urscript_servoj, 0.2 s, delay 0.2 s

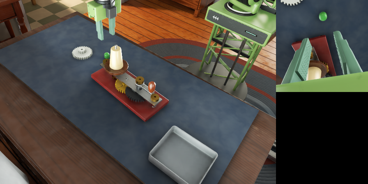R joints 13 38 100 0 42 -102, 846 -178 125, 0 0 -100, -100 0 0, 43. Torso joints 583. Camera 1302 413 606, -51 -46 -73, -71 71 5
servoj([0.2217, 0.6666, 1.7381, -0.0018, 0.7395, -1.7873])
rq_move(149)
set_torso([0.583])

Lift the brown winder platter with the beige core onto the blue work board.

servoj([0.1282, 0.6514, 1.6538, -0.0021, 0.8383, -1.6942])
rq_move(29)
